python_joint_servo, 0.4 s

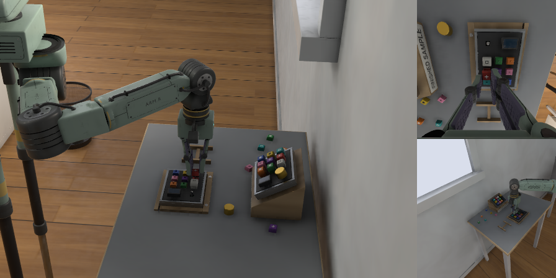R joints 83 97 -79 114 101 -97 -51, 626 -187 867, 0 0 -100, -99 11 0, 17. Torso joints 592. Base. Camera 603 -1417 1694, 4 85 -52, 100 -3 2
arm.servo_j([1.444, 1.696, -1.380, 1.984, 1.765, -1.688, -0.896])
arm.gripper.move(0.017)
torso.move(0.592)
base.move(0.000, 0.000, 0.000)

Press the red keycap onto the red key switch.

arm.servo_j([1.447, 1.678, -1.400, 1.997, 1.742, -1.676, -0.884])
arm.gripper.move(0.009)
